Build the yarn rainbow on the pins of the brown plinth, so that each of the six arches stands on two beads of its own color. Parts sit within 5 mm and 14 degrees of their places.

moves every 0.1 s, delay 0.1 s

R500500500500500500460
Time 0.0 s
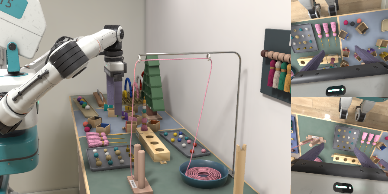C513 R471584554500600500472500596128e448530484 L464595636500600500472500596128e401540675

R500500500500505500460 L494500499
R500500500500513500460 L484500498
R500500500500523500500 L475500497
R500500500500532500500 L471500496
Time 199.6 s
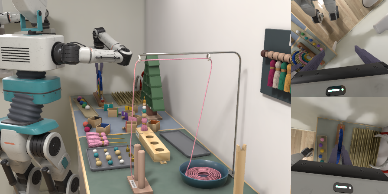C513 R425593801493596527597500525015e469557725 L342567801500600500406500535128e270512783

R500501500
R500503500
R500505500
R500506500
R500506500
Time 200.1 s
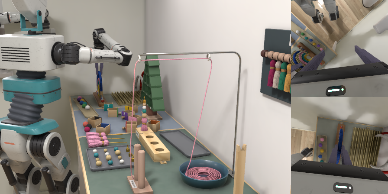C513 R425595801493596527597500525015e469558725 L342567801500600500406500535128e270512783

R500506500
R500506500
R501505500
R501505500
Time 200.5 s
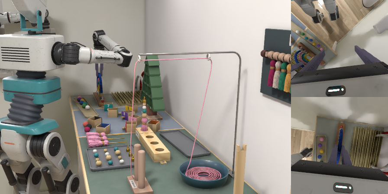C513 R425598801493596527597500525015e469559724 L342567801500600500406500535128e270512783

R500505500
R499505500
R500504500
R500503500500500500510
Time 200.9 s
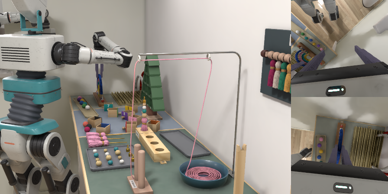C513 R425600801493596527597500525015e469560724 L342567801500600500406500535128e270512783

R500501500500500500509
hold
hold
R500500500
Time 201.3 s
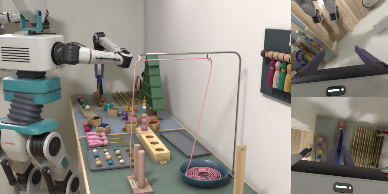C513 R425600801493596527597500525024e469561724 L342567801500600500406500535128e270512783

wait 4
R501489500500500500504
R503479501
R514480505501500499500
R527488509502500499500
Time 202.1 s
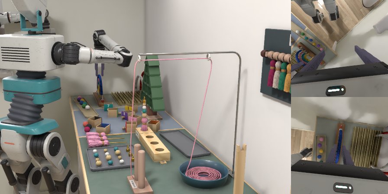C513 R426596801493596527597500525028e469558725 L342567801500600500406500535128e270512783

R539494512503500499500
R547498514503500498500
R550500514503500498500
R549501514504500498500
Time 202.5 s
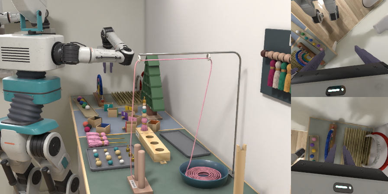C513 R441592806495595530597497525028e472556721 L342567801500600500406500535128e270512783

R550500513504500498500
R550500512503500499500
R550499512504500499500
R549500511504500498500
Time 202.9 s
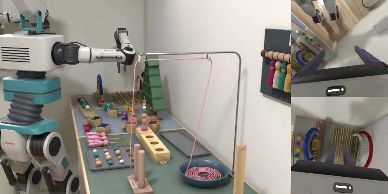C513 R466592812497594535597494525028e474555718 L342567801500600500406500535128e270512783

R547502510504500498500
R542504510504500498500
R530504507503500498500
R517504504502501499500
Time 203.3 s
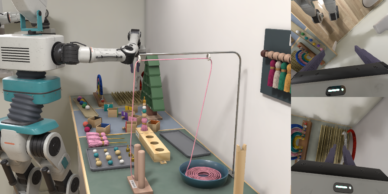C513 R484593816498592540596491525028e474554718 L342567801500600500406500535128e270512783

R508503502
R504502501501500499500
R502501500
R501500500
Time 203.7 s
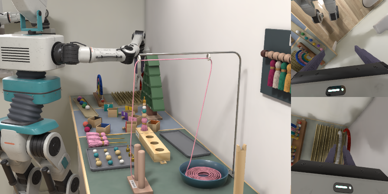C513 R489594817499591542596490525028e474554719 L342567801500600500406500535128e270512783

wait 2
R500500500
hold
R500502500
R501509500
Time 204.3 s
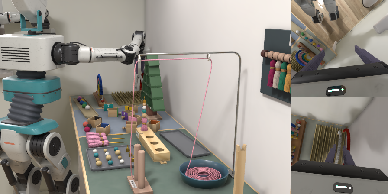C513 R489595817499591542596489525028e474554718 L342567801500600500406500535128e270512783

R502516500
R502517500
R501513500
R501506500
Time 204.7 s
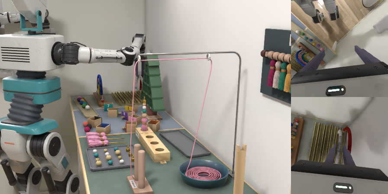C513 R490600817499591542596489525028e474556718 L342567801500600500406500535128e270512783

hold
hold
R499500500500500500481
hold
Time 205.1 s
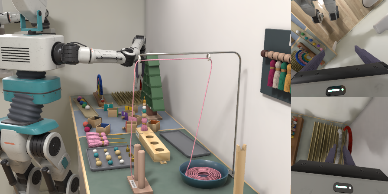C513 R490602817499591542596489525028e474557718 L342567801500600500406500535128e270512783

hold
hold
hold
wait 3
R500489500
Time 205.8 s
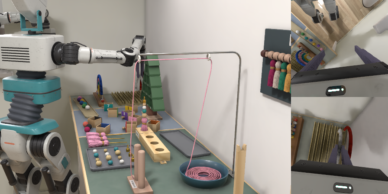C513 R490602817499591542596489525015e474557717 L342567801500600500406500535128e270512783

R498479500
R486481499
R472489498
R461493496
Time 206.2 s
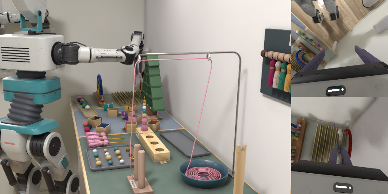C513 R486595817500591542596489525015e474555718 L342567801500600500406500535128e270512783

R452494493
R449494490
R450493488
R450492486
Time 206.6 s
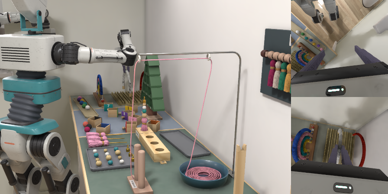C513 R465592813500591542596488524015e476556715 L342567801500600500406500535128e270512783

R450492485
R450492484
R451491484
R453491483
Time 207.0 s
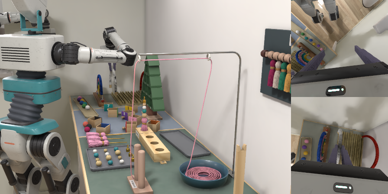C513 R441588806500591542596489524015e475556717 L342567801500600500406500535128e270512783

R457493484
R467497488
R479500493
R490501497
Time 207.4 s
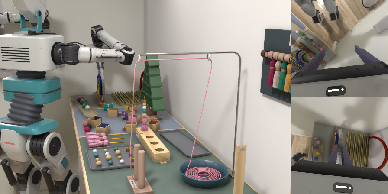C513 R427586801500591542596489525015e472556721 L342567801500600500406500535128e270512783

hold
hold
hold
R501501500
R501504500
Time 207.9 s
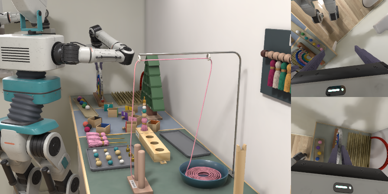C513 R425586800499591542596489525015e472556721 L342567801500600500406500535128e270512783

R500505500
R500505500
R500505499
R500506499
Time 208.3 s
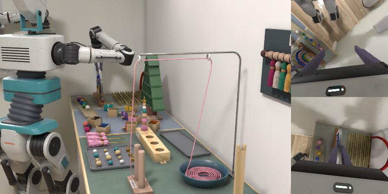C513 R425588800499591542596489525015e472557721 L342567801500600500406500535128e270512783

R500506500
R500506500
R500506500
R500506500
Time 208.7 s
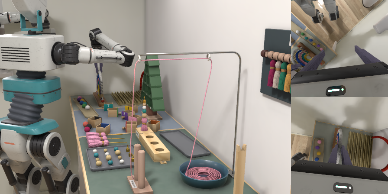C513 R425591800499591542596489525015e472558720 L342567801500600500406500535128e270512783

R500505500
R500503500
R501502500500500500510
R501501500500500500509
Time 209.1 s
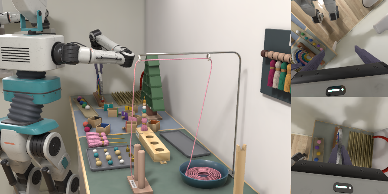C513 R425593800499591542596489525015e472559720 L342567801500600500406500535128e270512783

hold
hold
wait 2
R500489500500500499504
R504480501
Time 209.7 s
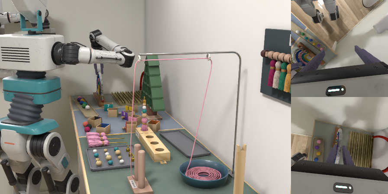C513 R425593800499591542596489525024e472559720 L342567801500600500406500535128e270512783

R519481506499500497500
R535488510498501494500
R546495514498501493500
R552500515499501492500
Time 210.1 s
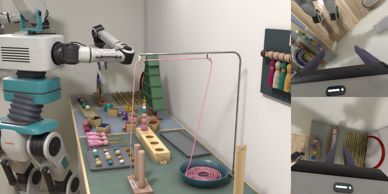C513 R433586803504591540596485525028e472554721 L342567801500600500406500535128e270512783

R554502515499501492500
R553504516499501492500
R553504516499501492500
R553504515499501493500
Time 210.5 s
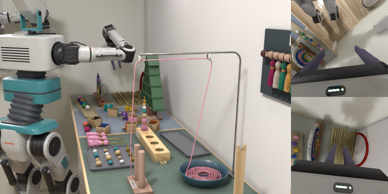C513 R457587809515591538594475524028e474552719 L342567801500600500406500535128e270512783

R553505514500501493500
R553505513500501493500
R552503512500501493500
R546503510501500494500
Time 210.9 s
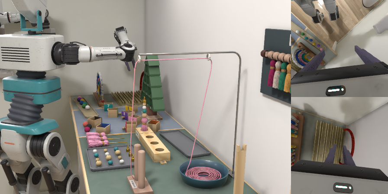C513 R483589816525590536591465523028e473550721 L342567801500600500406500535128e270512783

R533502507501500496500
R520501504501500497500
R509500503
R505500502
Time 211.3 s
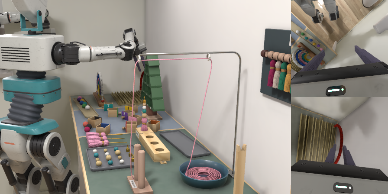C513 R495590818530588536589460523028e472550721 L342567801500600500406500535128e270512783

hold
hold
R500500500
hold
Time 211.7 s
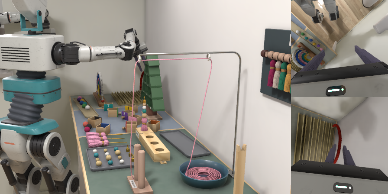C513 R497590819531588537589460523028e472550721 L342567801500600500406500535128e270512783

hold
hold
R504508501
R507515502
R507516502
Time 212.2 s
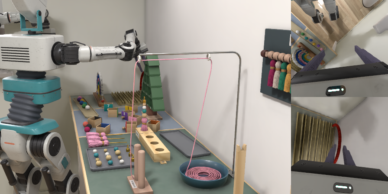C513 R498592819531588537589460523028e472550721 L342567801500600500406500535128e270512783

R505511501
R502506501
R501502500
hold
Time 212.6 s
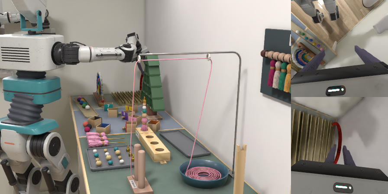C513 R500596819531588537589460523028e472552721 L342567801500600500406500535128e270512783

R500500500500500500481
hold
hold
hold
hold
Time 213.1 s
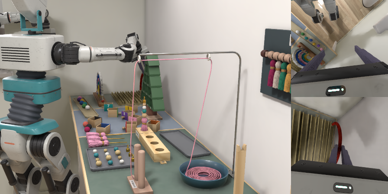C513 R500596819531588537589460523015e472552721 L342567801500600500406500535128e270512783

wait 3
R500489500
R498479499
R487481497
R474488495
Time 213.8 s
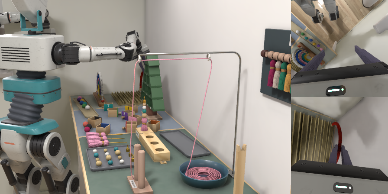C513 R499591819530588537589460523015e472550722 L342567801500600500406500535128e270512783

R463492491
R456493489
R452493488499500500500
R450493487
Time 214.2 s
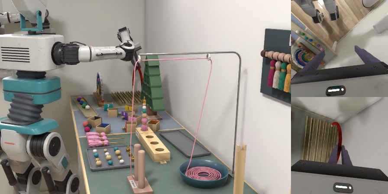C513 R485587816531587537588459523015e473550720 L342567801500600500406500535128e270512783

R450494487
R450494487
R450494487
R450493487
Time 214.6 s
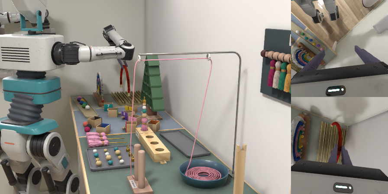C513 R463584810531587537588459523015e472550721 L342567801500600500406500535128e270512783

R450493487e490492514
R451494487e490480512 Le499498499
R453495487e490472510
R456496487e488469509
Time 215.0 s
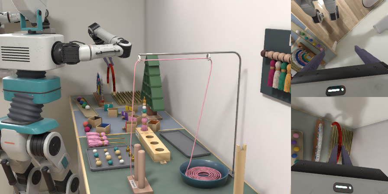C513 R441582805531587537588459523015e468545727 L342567801500600500406500535128e270511783

R467499491e491477506
R480502494500500501500e493489505
R491502497e498498502
Re499500501
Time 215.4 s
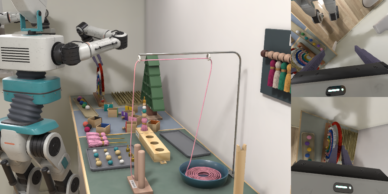C513 R426581800531588537588459523015e464536730 L342567801500600500406500535128e270512783

hold
hold
R500501500
R500503500
R500505500500500499500
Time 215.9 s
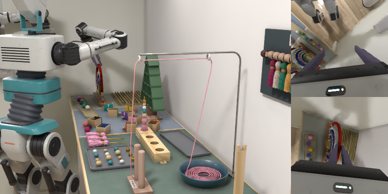C513 R426582800531588537589459523015e464536730 L342567801500600500406500535128e270512783

R500506499
R500506499
R500506500
R500506500
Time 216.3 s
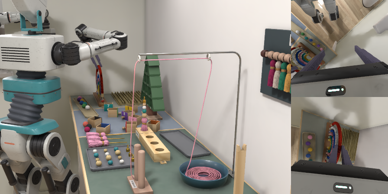C513 R426584800531587537588459523015e464537730 L342567801500600500406500535128e270512783

R500507499
R501506500
R501505500
R500505500
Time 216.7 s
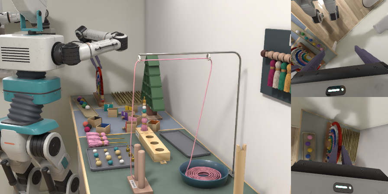C513 R426586800531587537588459523015e464538730 L342567801500600500406500535128e270512783

R500504500
R500503500500500500510
R500501500500500500509
R500500500
